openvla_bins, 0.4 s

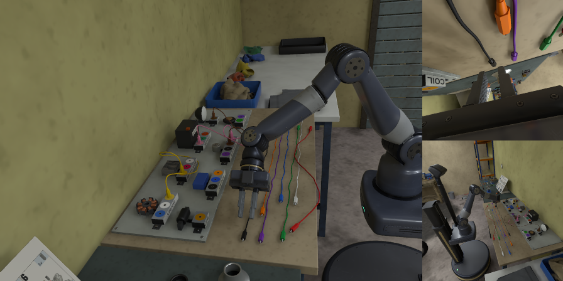R 99 207 965, -15 93 -34, 95 4 -31, 21. Base. Camera 684, -11 -88 -46

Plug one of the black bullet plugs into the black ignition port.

123 148 116 126 125 127 49 128 128 128
